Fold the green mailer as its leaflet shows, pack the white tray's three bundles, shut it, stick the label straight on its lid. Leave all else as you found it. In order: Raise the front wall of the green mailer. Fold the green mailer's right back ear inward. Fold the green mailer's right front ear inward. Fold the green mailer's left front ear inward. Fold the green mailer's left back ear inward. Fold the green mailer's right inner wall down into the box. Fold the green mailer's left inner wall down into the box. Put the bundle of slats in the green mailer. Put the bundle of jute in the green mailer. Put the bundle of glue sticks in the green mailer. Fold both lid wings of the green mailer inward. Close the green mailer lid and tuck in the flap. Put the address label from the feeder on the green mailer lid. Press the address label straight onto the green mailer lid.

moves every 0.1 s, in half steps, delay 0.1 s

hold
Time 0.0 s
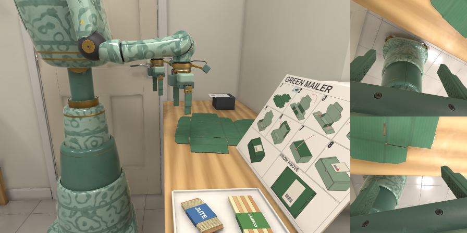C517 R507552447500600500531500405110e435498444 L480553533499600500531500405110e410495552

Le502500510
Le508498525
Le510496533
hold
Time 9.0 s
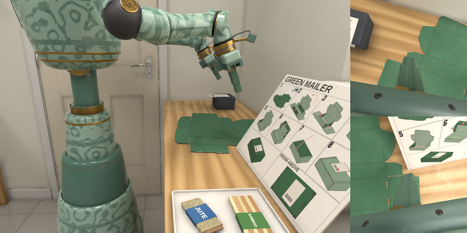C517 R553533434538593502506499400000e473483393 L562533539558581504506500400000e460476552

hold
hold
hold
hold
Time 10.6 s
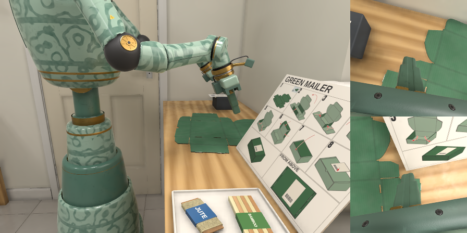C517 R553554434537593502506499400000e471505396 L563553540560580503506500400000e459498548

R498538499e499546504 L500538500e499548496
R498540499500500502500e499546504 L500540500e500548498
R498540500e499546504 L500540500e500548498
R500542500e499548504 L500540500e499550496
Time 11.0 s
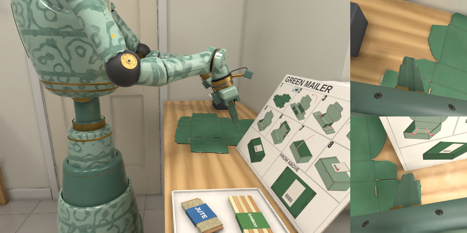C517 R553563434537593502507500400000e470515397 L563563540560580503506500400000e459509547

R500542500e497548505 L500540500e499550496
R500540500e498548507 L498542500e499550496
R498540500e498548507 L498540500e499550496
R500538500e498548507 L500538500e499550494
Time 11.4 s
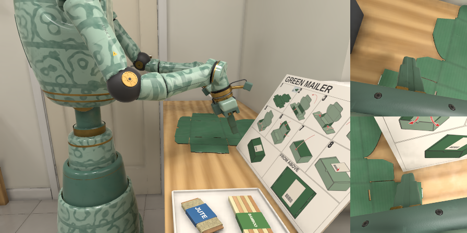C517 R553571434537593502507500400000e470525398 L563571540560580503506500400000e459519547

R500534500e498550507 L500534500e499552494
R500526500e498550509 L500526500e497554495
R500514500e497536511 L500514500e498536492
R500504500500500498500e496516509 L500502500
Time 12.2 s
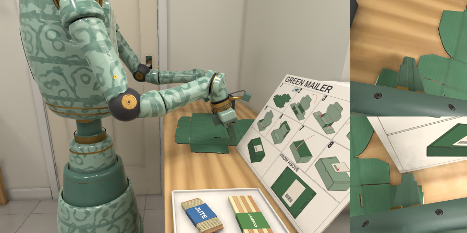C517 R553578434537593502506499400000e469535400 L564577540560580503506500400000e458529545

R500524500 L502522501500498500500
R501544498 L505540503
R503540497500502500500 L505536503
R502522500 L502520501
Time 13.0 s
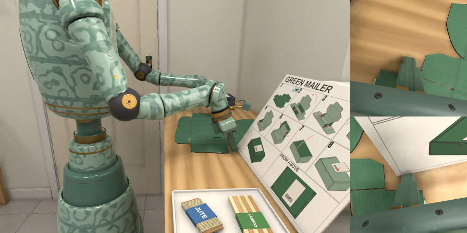C517 R554585434538592502506499400000e469535401 L565584541561579504507500400000e460528544

L500510500500500502500
R498512500
hold
R496508499 L496506499
R493504498 L489504497
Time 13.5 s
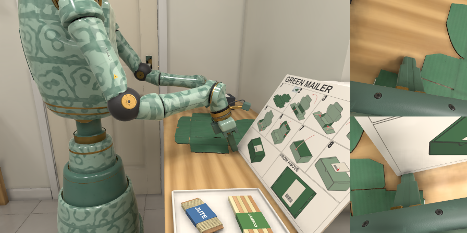C517 R554585434538592502506499400000e469535400 L565584541561579504507500400000e460528544

R484502494 L471502493
R473500490 L453502487
R466500488 L440502484
R466500486 L436502483
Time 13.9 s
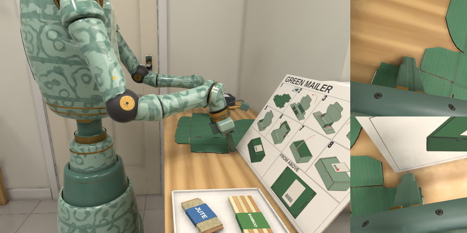C517 R550585433537593502506500400000e465537398 L559584539560580504506500400000e452533544

R466500486 L435502485
R466500488 L435500485
R466500488 L434500483
R466502486 L436502483
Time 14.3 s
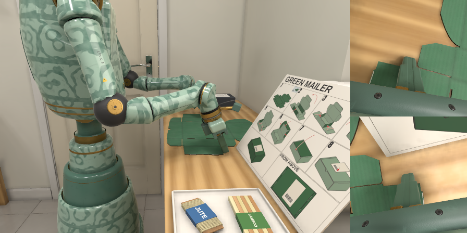C517 R542585430537593502506499400000e458538395 L543584535560580504506500400000e438539544

R466500488 L438502484
R470500489 L441502486
R475500490 L452502487
R482500492 L465500490
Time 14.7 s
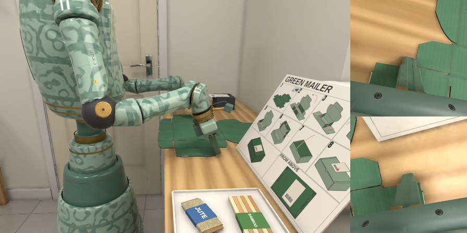C517 R536585427538593502506500400000e452538391 L532584532560580504506500400000e427542543

R492496494 L481496497
R499490494 L492490502
R506474490 L502474510
R512462489 L508464515e509496512
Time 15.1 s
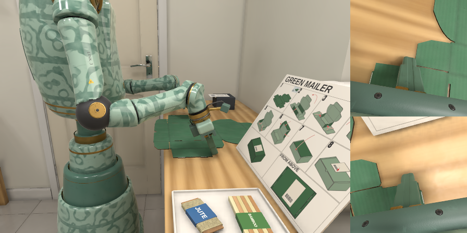C517 R535583426537593502506499400000e452538390 L529582533560580504506501400000e425542543

R510472491 L509472510
R503490497
hold
L498500500
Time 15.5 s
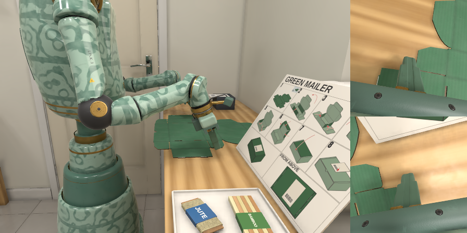C517 R537579425537593502505499400000e453537390 L531578534560580504506500400000e426542544

hold
hold
R483500547501500506500 L467486492515528486540
R466500595500498510500 L432472482531558474540
R457496620499498513500e509518584 L412464476536572471540
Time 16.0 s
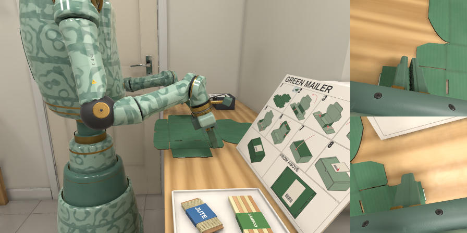C517 R534579434534594502506500400000e454539397 L524576532567574500487512402036e417541553

R459498617499500513500e509512588 L413466472536574471540
R462500614499500513500e505508594 L414468468538576470540
R460500615499500513500e503504596 L411470466538574470536
R459498617499500513500e503498596 L411478456536574471500
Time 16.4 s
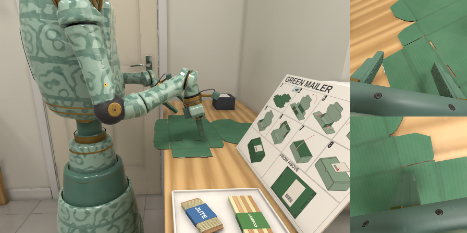C517 R526579459525597502506500400000e455541416 L506569527577561480446544428110e402529576

R459500611499500513500e502490590 L413494441534572471500
R467504593500498510500e503488569 L415512424534568471500
R475512566500498508500e510490539 L420526411532564471500
R488520534501500504500e513496509 L437532413527556477500
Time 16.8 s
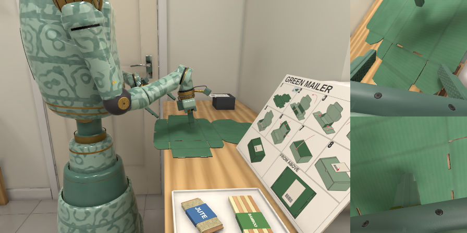C517 R519580479518598501507499400000e456539431 L488571512573554457433570473110e398522585

R497526511e508500492 L460532421522546482500
R500528500 L495534439512526491500
R500524498 L528536454503510497500
R500514498 L544536460
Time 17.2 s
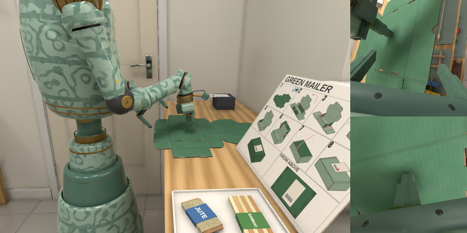C517 R518585481518598501507500400000e458539430 L487579498567552448436577495110e404527580

R500512498 L543534467500502500500
L528520479
hold
hold
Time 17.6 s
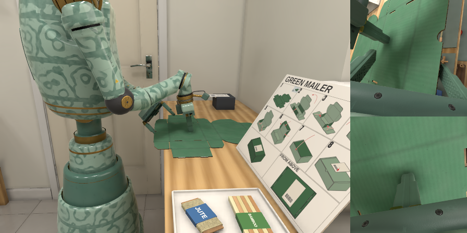C517 R518585481517598501507500400000e458539430 L492583494567552447436577495110e410531575

L500500502
L500500500500500500460
L494494499500500500460
L486486501500500500460
L490490502
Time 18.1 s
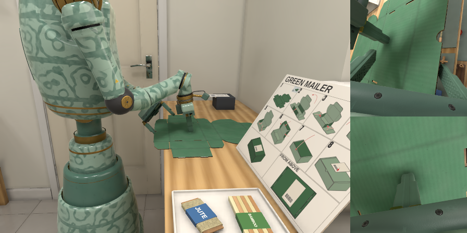C517 R518585481517598501507500400000e458539429 L491582494567552447436577495109e409531576

L498496500500500500460
L504498499500500500460
L506496499500498500460
L508496498500498498467
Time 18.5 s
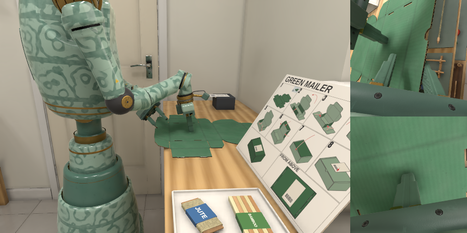C517 R519585481518598501507500400000e458539429 L489581495566553447435576496021e408530576

hold
hold
hold
R497476472511500512540 L506500499499500502500
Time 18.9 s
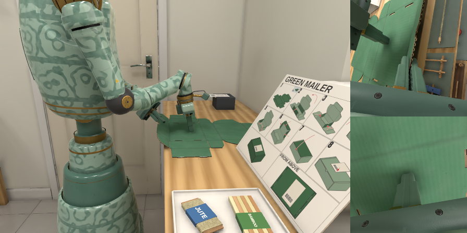C517 R519585481518598502507500400000e458539429 L489581495567552448437577496003e408530576

R501446446526500520540 L506500499498500507500
R515436428536500520540 L509496494497498532500
R523450424537502516520e501504461 L510492491496498559500
R529458419538504513500 L510492491496502577500
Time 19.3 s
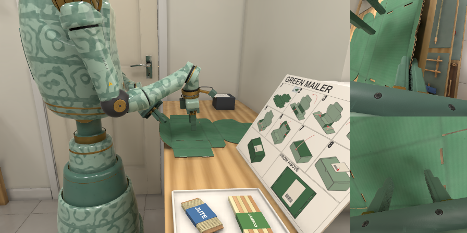C517 R521574468506597524505524403060e455541424 L491580494557564448423563494003e419528579

R532458414543504514500 L508494492496504585500
R532458412545502514500 L511498495497502587500
R534458411545502514500 L512504499497502589500
R537466417549508515500 L515512502497502589500e610468462
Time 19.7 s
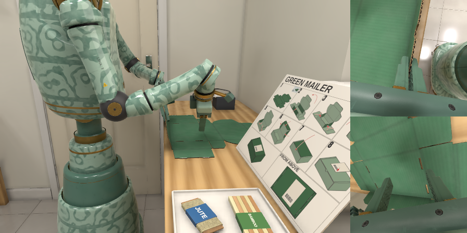C517 R527565450498585553499553415060e460540412 L495577493512583445401509492003e447519580

R543476423556512517500 L516518504497502589500e597480443
R546490437561518520500 L514522505498502585500e585490426
R553500446565522521500 L514524505497502581500
R553508450565524521500e551476483 L515522502498500566500
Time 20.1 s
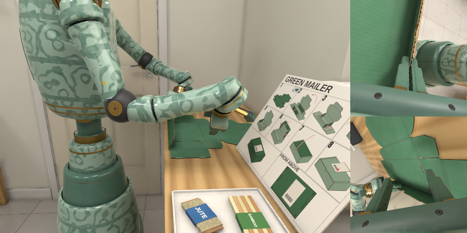C517 R537563435497553585481583448060e468536402 L499577493460570441415448496002e465515566

R552510450563524522500e564466482 L513518501501500547500
R536506471547518515500 L504502499504500516500
R517504496 L491482498506500484500
R501504512502502501500 L479458499505498462500
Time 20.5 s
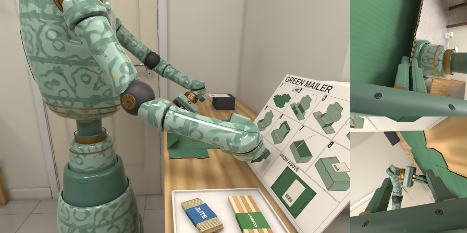C517 R545564429504521598468593481060e478530399 L500577493450564442423436495003e470515560

R498502515 L473438500504500450500
R499502511 L473426498503500444500
R500504510 L472414495500502451500
R499504513 L470402495500502459500
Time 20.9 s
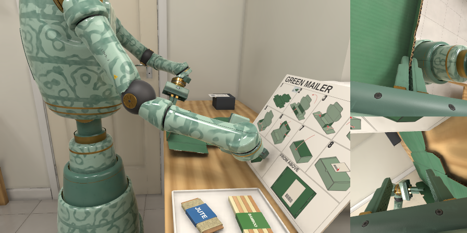C517 R545565431504522597467592481060e478531401 L495562493479580443405470492003e460510579

R499502515 L468396497501502461500
R499502513 L468400497501502463500
R499504513 L472414497501502469500
R499504513 L480434495500502475500
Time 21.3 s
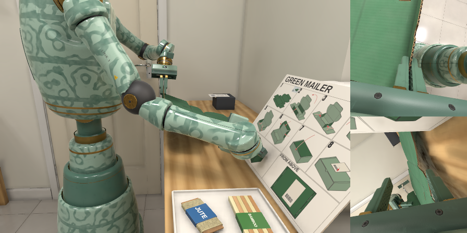C517 R545565434504522597467592480060e477531403 L488542492502583445400497492003e457502588

R500502508 L489462497501502485500
L496486499
hold
hold
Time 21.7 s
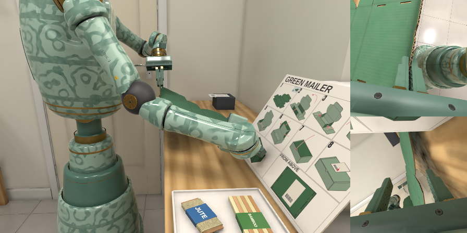C517 R545566435504522597467592480060e477531403 L487537492507583445400504493003e458500589

R500512533502502500500
R500524566504502501500
R500524576506502501500
R502518567511504501500
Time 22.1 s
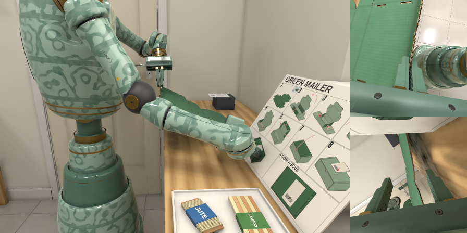C517 R545569446505519598467593484060e477532409 L487537492507583445400504493003e458500589

R503514561513506501500
R501512555513506501500
R500508535
R500502516
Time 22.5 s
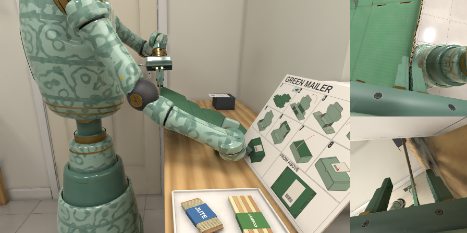C517 R546572457508511599466594492060e479531415 L487537493506584446400503495003e458500589

R499500502
hold
hold
R498498500502500500460
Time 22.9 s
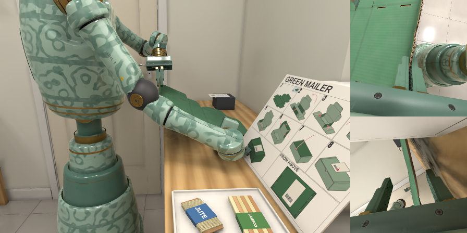C517 R546572457508511599466594492060e478532415 L487537493506584446400503494003e458500589

R498498500502500500460
R500500500500500500460
R500500500500500500479
hold
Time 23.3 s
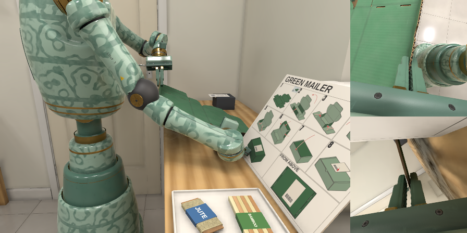C517 R546572457509511599466594493003e479531415 L487537493506584446400503494003e458500589

hold
hold
hold
R506476499505500470500 L501500496497498497500
R515452501510500442500 L501502496498498492500
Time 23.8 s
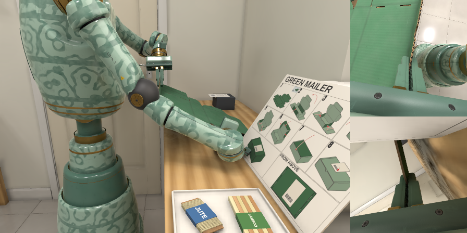C517 R546571457510509599473596494003e478532415 L487538493506584446400504495003e458500589

R513442501513500427500 L499504494498498490500
R509442502512498423500e508494517 L499508494497498488500
R504446499510498423500e507494519 L501512498497498488500
R498446500506498424500 L504516499499500486500
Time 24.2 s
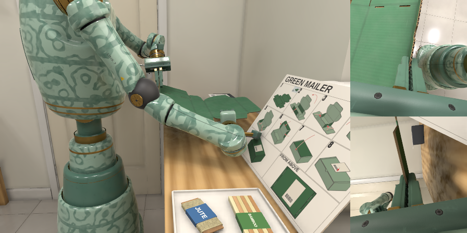C517 R549559457512496599525597501003e479531419 L487539492513583446401511493003e455502590

R488444501506498422500 L504520499501500485500
R478440501506496422500 L506522499500500484500
R461440501506496422500 L510524500500500482500
R447442501504496423500 L512522499500500482500
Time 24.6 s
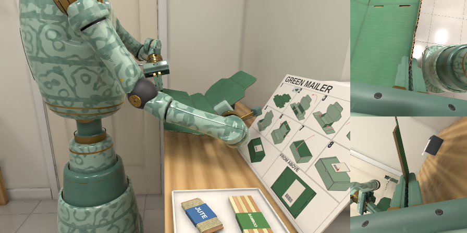C517 R546547457508487599572569503003e475533422 L487545492520582446402520493003e451506590

R430454499504494425500 L510520500502500481500
R421468499505494427500e442526490 L510518500502500481500
R413486499505494427500e434528473 L510516498502502485500
R409502498505494427500e431526463 L508510498503502487500
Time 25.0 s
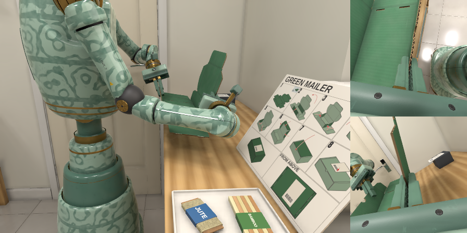C517 R531540456500483598598521504003e463538422 L489549492528579446405530493003e447510590

R413522497503496427500e437522462 L508498498
R421534499504496431500e446516464 L506488499502500493500
R443530502502496450500e465508474 L506486499
R466520504500496473500e482504486 L505490497
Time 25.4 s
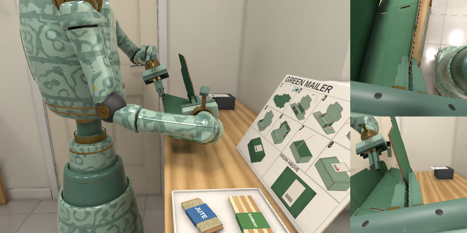C517 R517545454491482598596473504003e452542415 L489548493531578446406533493003e446510590

R483510506e492500494
R494504508 L505500495
R511498510496496516500 L505512495502500493500
R532494511496496532500 L505526495502500491500
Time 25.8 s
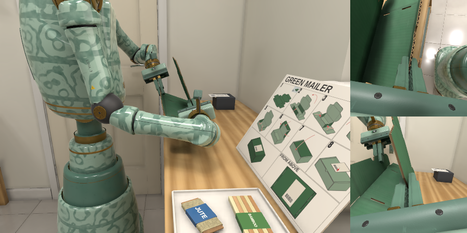C517 R517546454490482598596472505003e453542414 L489548493531578446406533493003e446510590

R557496513495498553500 L507542494502500491500
R576502514494500569500 L507554494502502491500
R585514512494500576500e567480506 L505562495502502491500
R581524511495500571500e570474507 L503558495500502492500
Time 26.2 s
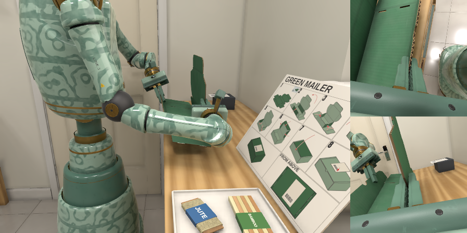C517 R532547456497483598599516506003e465538413 L490559493536577447408538493003e442515588

R549516508497500548500e544482504 L501536498501502494500
R517506504 L499514496
R500500502
hold
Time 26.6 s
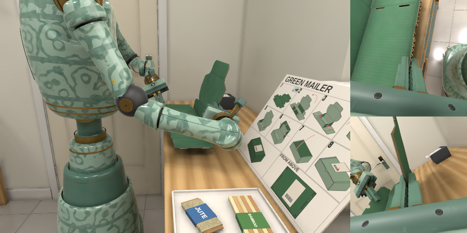C517 R539549456501484599593535505003e471536413 L490564493538576448409540493003e439517587

hold
R499506461500498502523
R498512418
R499516397499500502500
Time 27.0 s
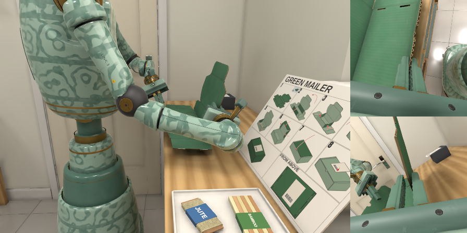C517 R539551445500484599593536506026e472535407 L490564492537576447409540495003e440517587

R502518407494502508500 L502500500500498500500
R509526444478508528500 L505510503499498506500
R516536482463514548500 L507526502498500517500
R516542498455518559500e464518495 L513550503500500533500
